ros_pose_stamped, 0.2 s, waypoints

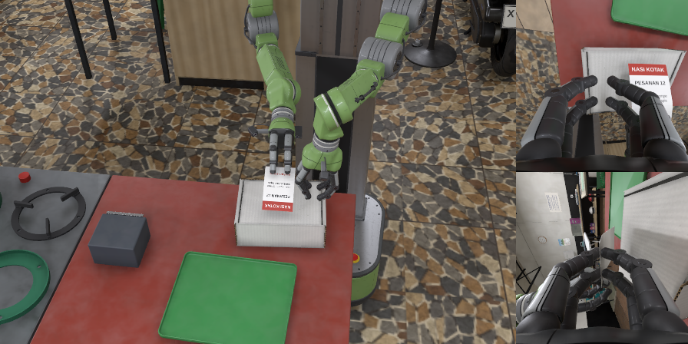R 531 -66 170, 95 15 -27, -27 -4 -96, 0, tips 18 -7 148, 18 6 146, -18 6 146, -18 -7 147. L 570 28 155, 2 -14 -99, 16 -98 14, 13, tips 18 14 147, 18 -14 146, -18 -14 147, -18 14 146. Base. Camera 1608 171 1179, -71 -20 -68, -23 97 -4
right_pose: {position: {x: 0.5310, y: -0.0657, z: 0.1705}, orientation: {x: -0.607, y: 0.518, z: -0.390, w: 0.460}}
right_gripper: {position: 0.0000}
right_thumb: {thumb_x: 0.0185, thumb_y: -0.0074, thumb_z: 0.1479}
right_index: {index_x: 0.0184, index_y: 0.0059, index_z: 0.1457}
right_middle: {middle_x: -0.0184, middle_y: 0.0064, middle_z: 0.1461}
right_ring: {ring_x: -0.0184, ring_y: -0.0068, ring_z: 0.1465}
left_pose: {position: {x: 0.5701, y: 0.0279, z: 0.1554}, orientation: {x: 0.995, y: 0.078, z: 0.006, w: 0.069}}
left_gripper: {position: 0.0129}
left_thumb: {thumb_x: 0.0183, thumb_y: 0.0145, thumb_z: 0.1467}
left_index: {index_x: 0.0184, index_y: -0.0144, index_z: 0.1462}
left_middle: {middle_x: -0.0184, middle_y: -0.0140, middle_z: 0.1466}
left_ring: {ring_x: -0.0184, ring_y: 0.0137, ring_z: 0.1463}
base: {forward: 0.0000, left: 0.0000, turn_left: 0.000}

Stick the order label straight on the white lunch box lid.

right_pose: {position: {x: 0.5297, y: -0.0652, z: 0.1666}, orientation: {x: -0.612, y: 0.521, z: -0.387, w: 0.453}}
right_thumb: {thumb_x: 0.0185, thumb_y: -0.0047, thumb_z: 0.1468}
right_index: {index_x: 0.0184, index_y: 0.0030, index_z: 0.1446}
right_middle: {middle_x: -0.0184, middle_y: 0.0021, middle_z: 0.1442}
right_ring: {ring_x: -0.0184, ring_y: -0.0024, ring_z: 0.1447}
left_pose: {position: {x: 0.5709, y: 0.0267, z: 0.1550}, orientation: {x: 0.994, y: 0.079, z: 0.006, w: 0.069}}
left_thumb: {thumb_x: 0.0183, thumb_y: 0.0147, thumb_z: 0.1467}
left_index: {index_x: 0.0184, index_y: -0.0148, index_z: 0.1464}
left_middle: {middle_x: -0.0184, middle_y: -0.0144, middle_z: 0.1467}
left_ring: {ring_x: -0.0184, ring_y: 0.0141, ring_z: 0.1464}
base: {forward: 0.0001, left: -0.0001, turn_left: 0.000}
